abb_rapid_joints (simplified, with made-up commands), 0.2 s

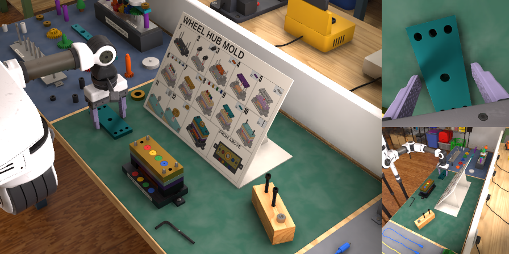R joints -95 85 91 103 95 89 83, 606 346 896, 0 0 -100, -100 1 0, 74. Torso joints 675. Base. Camera 56 -748 1861, 47 61 -64, 79 -61 0
MoveAbsJ [-95.0,85.2,91.5,102.8,95.0,89.5,82.9], v10, fine, tool0;
g_MoveTo 74.3;
Set_torso [675.3];
Set_base [0.0,0.0,0.0];

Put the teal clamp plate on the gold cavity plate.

g_MoveTo 34.3;
Set_base [0.0,-0.2,0.0];
